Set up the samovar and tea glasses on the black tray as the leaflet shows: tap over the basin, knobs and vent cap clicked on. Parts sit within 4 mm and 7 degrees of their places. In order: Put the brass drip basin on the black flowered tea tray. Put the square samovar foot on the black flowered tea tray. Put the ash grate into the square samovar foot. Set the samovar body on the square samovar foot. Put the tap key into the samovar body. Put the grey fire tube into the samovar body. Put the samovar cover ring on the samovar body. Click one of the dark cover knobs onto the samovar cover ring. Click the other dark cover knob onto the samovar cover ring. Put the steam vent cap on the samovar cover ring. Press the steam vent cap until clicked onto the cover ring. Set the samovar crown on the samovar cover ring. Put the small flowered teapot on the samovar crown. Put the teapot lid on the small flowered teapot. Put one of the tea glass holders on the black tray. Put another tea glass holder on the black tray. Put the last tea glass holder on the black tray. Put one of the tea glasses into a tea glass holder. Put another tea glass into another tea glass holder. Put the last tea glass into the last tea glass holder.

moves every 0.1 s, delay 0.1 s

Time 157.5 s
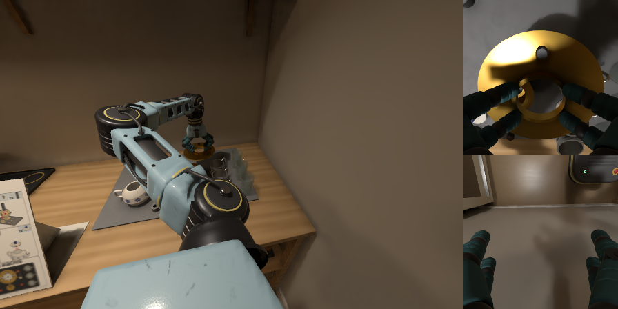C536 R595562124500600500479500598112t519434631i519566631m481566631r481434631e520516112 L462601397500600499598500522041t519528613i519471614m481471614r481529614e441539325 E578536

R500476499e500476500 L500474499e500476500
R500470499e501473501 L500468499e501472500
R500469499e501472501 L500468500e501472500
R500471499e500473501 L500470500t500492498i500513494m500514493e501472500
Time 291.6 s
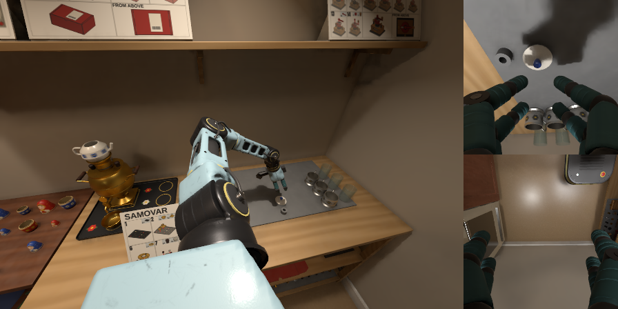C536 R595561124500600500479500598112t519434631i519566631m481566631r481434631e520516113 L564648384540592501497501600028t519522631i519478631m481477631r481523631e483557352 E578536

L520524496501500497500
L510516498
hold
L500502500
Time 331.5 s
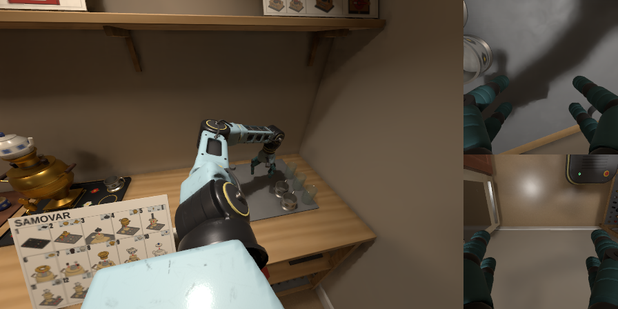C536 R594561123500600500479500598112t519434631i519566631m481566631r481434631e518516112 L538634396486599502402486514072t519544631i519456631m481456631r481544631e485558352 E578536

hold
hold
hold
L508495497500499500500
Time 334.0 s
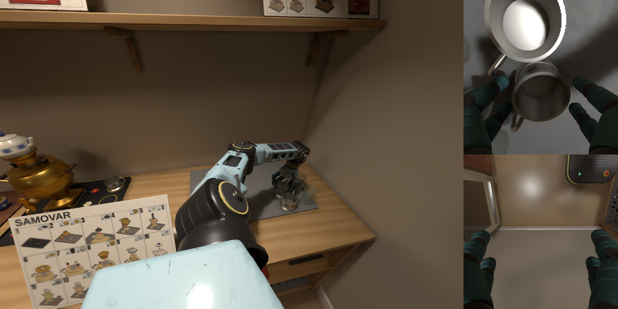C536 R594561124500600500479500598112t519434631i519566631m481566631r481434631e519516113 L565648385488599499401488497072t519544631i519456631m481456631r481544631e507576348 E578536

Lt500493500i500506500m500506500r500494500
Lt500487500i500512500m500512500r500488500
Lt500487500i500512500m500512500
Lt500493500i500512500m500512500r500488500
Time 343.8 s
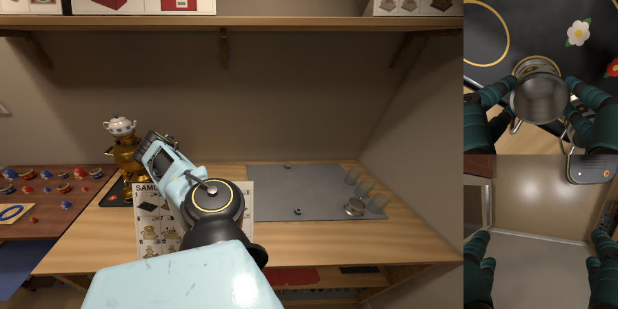C536 R595561124500600500479500598112t519434631i519566631m481566631r481434631e520516112 L422650404493599508434490574050t519532630i519466631m481466631r481533631e448560336 E578536

hold
L500500500t499489498i501519496m501518496r501483497
Lt500496499i500506499m500506499r500494499
Lt500501500i500499500m500499500r500501500
Lt500503500i500497500m500497500r500503500
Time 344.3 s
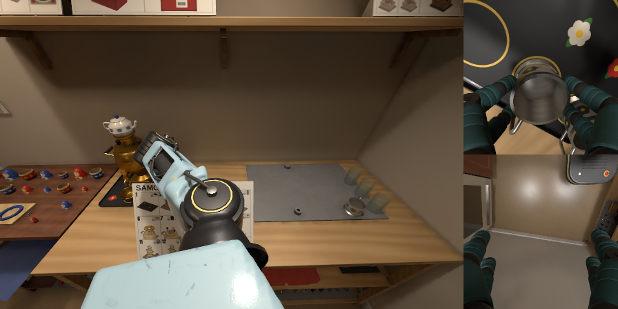C536 R595561124500600500479500598112t519434631i519566631m481566631r481434631e520516113 L422650405493599508434489574053t519534630i519464631m481465631r481534631e449561336 E578536

Lt500505500i500496500m500495500r500505500
Lt500511500i500490500m500490500r500510500
hold
Lt500506501i500495500m500495500r500506500
Li500499500
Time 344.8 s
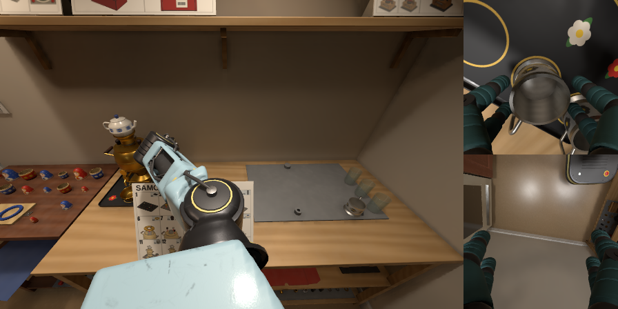C536 R595561124500600500479500598112t519434631i519566631m481566631r481434631e520516113 L422650405493599508434489574072t519544630i519456631m481456631r481543631e449561336 E578536

hold
L500498499
L500488499
L503478499e492481494
L515476496500499500500
L531479493
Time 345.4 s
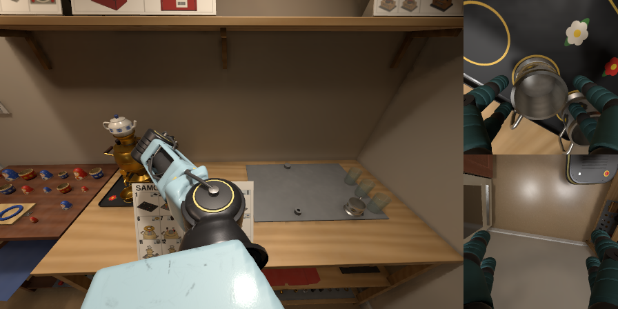C536 R595561124500600500479500598112t519434631i519566631m481566631r481434631e520516112 L422647404493599508434489574072t519544631i519456631m481456631r481544631e448558335 E578536

L548486490499499499500
L558491488499499498500
L564495486498499498500
L566497486498498498500e511475503
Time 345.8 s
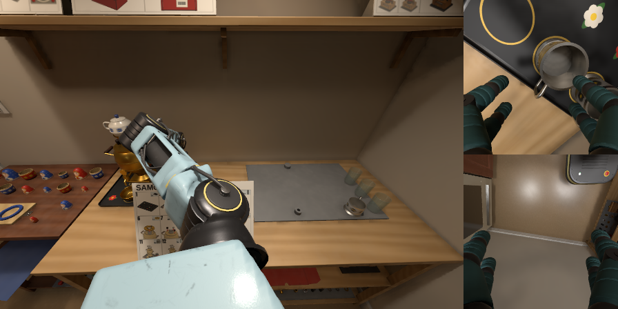C536 R595561124500600500479500598112t519434631i519566631m481566631r481434631e520516113 L435641402493599508433490573072t519544631i519456631m481456631r481544631e447545334 E578536

L567498485498498498500e512482506
L567499485498498497500
L567499485497498497500
L566498486497498496500
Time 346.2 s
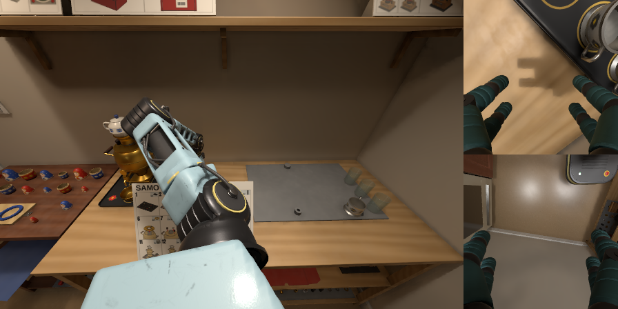C536 R595561124500600500479500598112t519434631i519566631m481566631r481434631e520516113 L458640398494600506431492572072t519544631i519456631m481456631r481544631e451538335 E578536

L566497487496497496500
L566496487496497496500e514501510
L566495487496497496500
L565494487497497496500
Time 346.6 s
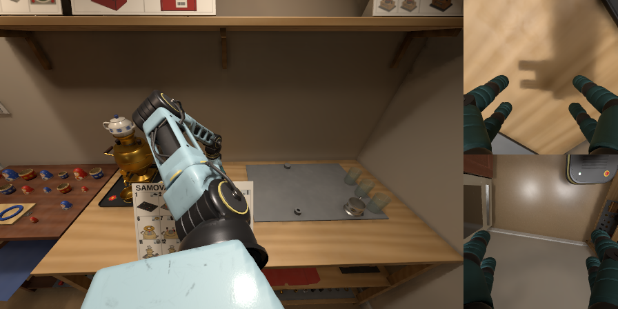C536 R595561124500600500479500598112t519434631i519566631m481566631r481434631e520516113 L480640393498600502429497570072t519544631i519456631m481456631r481544631e457535339 E578536

L564493487
L565492487498498497500
L565492487
L565492487498499498500e518516513
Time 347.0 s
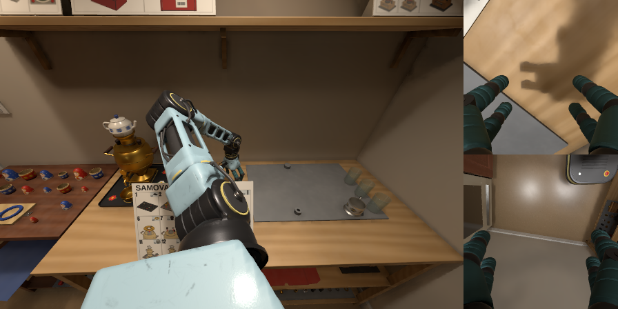C536 R595561124500600500479500598112t519434631i519566631m481566631r481434631e520516113 L503637389501600499427501568072t519544631i519456631m481456631r481544631e463537343 E578536

L565492487499499498500
L565492488499499498500
L565493488499499498500
L563495488499499498500
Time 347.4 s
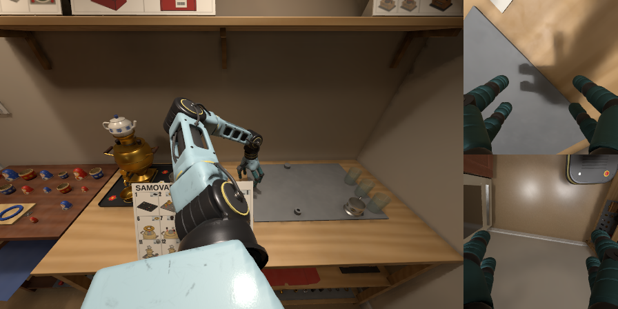C536 R595561124500600500479500598112t519434631i519566631m481566631r481434631e520516113 L525635385502600498426503567072t519544631i519456631m481456631r481544631e470542347 E578536

L556498489499499498500
L546501490499499498500
L529502493
hold
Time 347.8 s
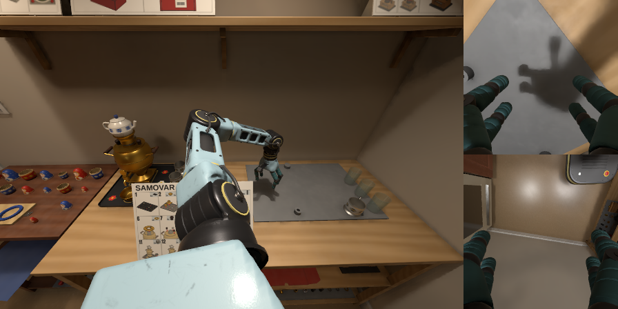C536 R595561124500600500479500598112t519434631i519566631m481566631r481434631e520516113 L543634382504600496425505566072t519544631i519456631m481456631r481544631e479552351 E578536

hold
hold
hold
hold
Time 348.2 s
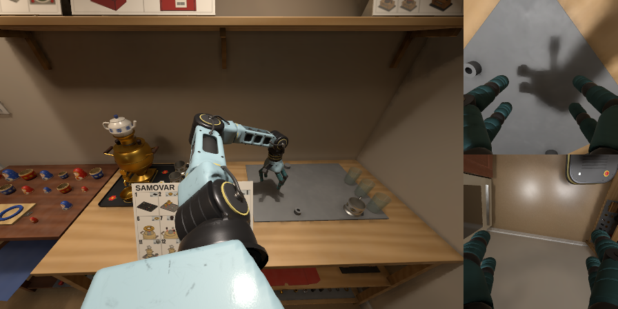C536 R595561124500600500479500598112t519434631i519566631m481566631r481434631e520516113 L549634381505600496425506566072t519544631i519456631m481456631r481544631e481554352 E578536

hold
hold
L498499500
hold
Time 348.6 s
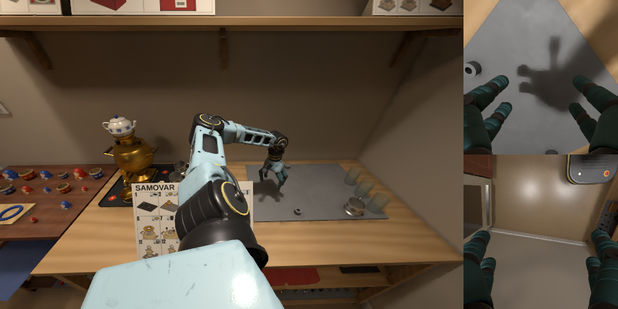C536 R595561124500600500479500598112t519434631i519566631m481566631r481434631e520516113 L549634381505600496425506566072t519544631i519456631m481456631r481544631e481554352 E578536

hold
hold
B501500499
B508501493
B521503483
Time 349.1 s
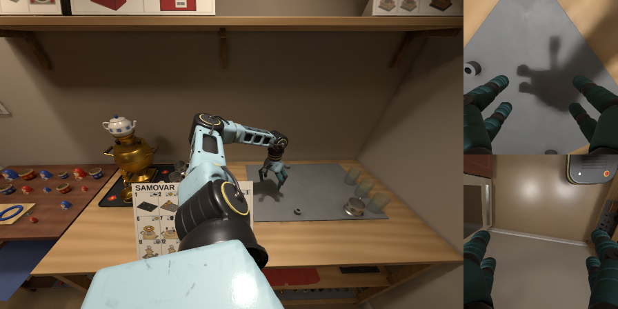C536 R595561124500600500479500598112t519434631i519566631m481566631r481434631e520516113 L549634381505600496425506566072t519544631i519456631m481456631r481544631e481554352 E578536

B534504472
B544504464
B547505461
B545505463
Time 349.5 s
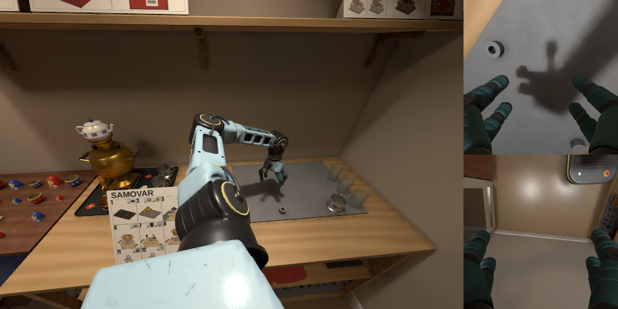C536 R595561124500600500479500598112t519434631i519566631m481566631r481434631e521516113 L549634381505600496425507566072t519544631i519456631m481456631r481544631e483554352 E578536

B536504470
B523502480
B509501492
hold
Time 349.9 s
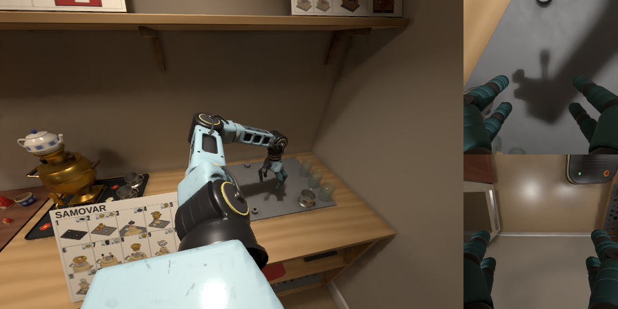C536 R594561123499600500479500598112t519434631i519566631m481566631r481434631e517516112 L547635380504600496425506566072t519544631i519456631m481456631r481544631e478553351 E578536

hold
hold
hold
hold
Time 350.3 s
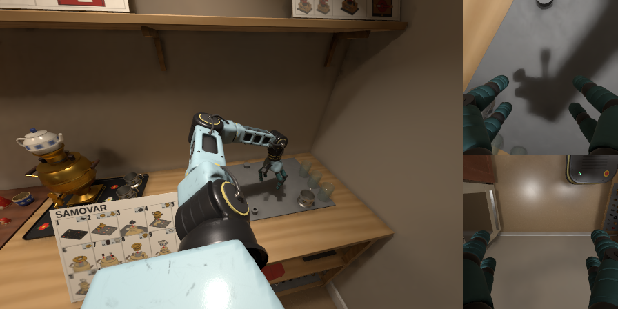C536 R595561124500600500479500598112t519434631i519566631m481566631r481434631e520516113 L549634381505600496425507566072t519544631i519456631m481456631r481544631e482553352 E578536

hold
hold
hold
hold
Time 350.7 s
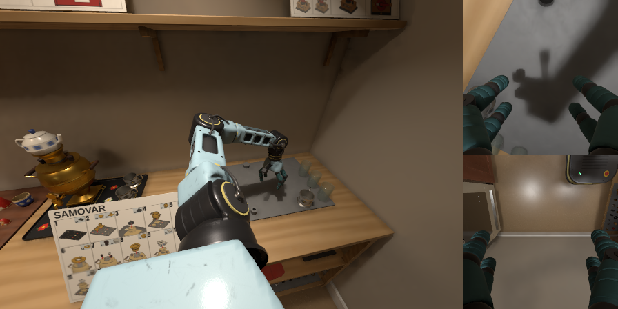C536 R594561124500600500479500598112t519434631i519566631m481566631r481434631e519516113 L548634381505600496425506566072t519544631i519456631m481456631r481544631e481553352 E578536

hold
hold
L500498499
L505494498
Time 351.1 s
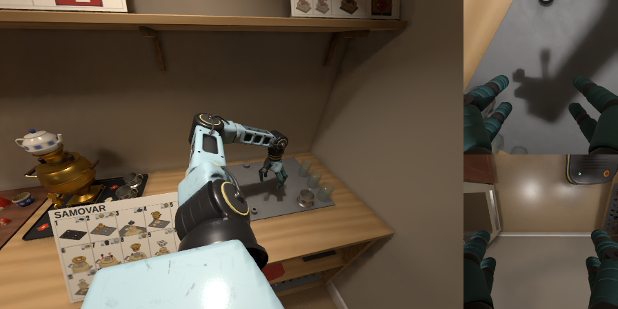C536 R595561124500600500479500598112t519434631i519566631m481566631r481434631e520516113 L549634381505600496425506566072t519544631i519456631m481456631r481544631e481554352 E578536

L512489496
L526489493499499499500
L538491491
L548496488499498498500
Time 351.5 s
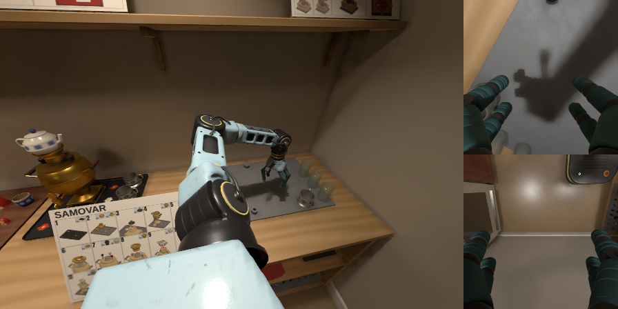C536 R595561124500600500479500598112t519434631i519566631m481566631r481434631e520516113 L553632380505600496425507565072t519544631i519456631m481456631r481544631e483555352 E578536

L554499487499498498500
L556502486499498498500
L556505485499499498500
L553508486499498498500
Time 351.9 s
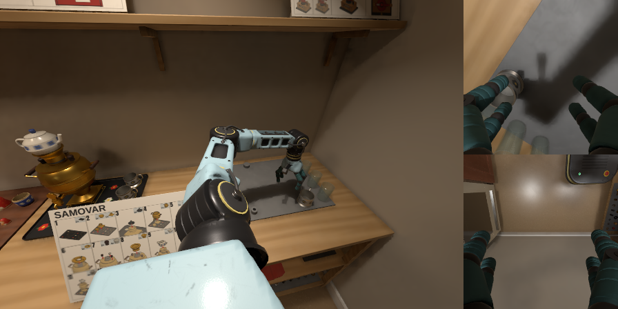C536 R595561124500600500479500598112t519434631i519566631m481566631r481434631e519516112 L570631376507600494424509564072t519544631i519456631m481456631r481544631e496565352 E578536

L548510487
L538512490
L526514493
L514510496
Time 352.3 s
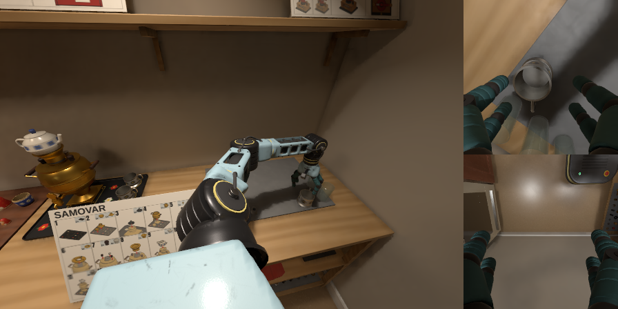C536 R594561124500600500479500598112t519434631i519566631m481566631r481434631e519516113 L586634372508599492423511562072t519544631i519456631m481456631r481544631e511573348 E578536

hold
L501501500
L500500500500500499500
hold
